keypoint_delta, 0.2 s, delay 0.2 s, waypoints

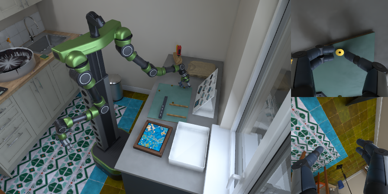R -663 1366 948, 17 94 -30, 75 -32 -57, 84, tips 0 -51 146, 12 50 147, -12 50 147. L 361 1430 1710, 0 100 0, 79 0 -61, 22, tips 0 20 129, 12 -19 131, -12 -19 131. Base. Camera 1443, -2 67 74, 100 3 0

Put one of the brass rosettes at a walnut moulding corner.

R500500500496501502504499498t500500500i500500500m500500500 L499502500494499505508499495t500496501i500505500m500505500 B500500500
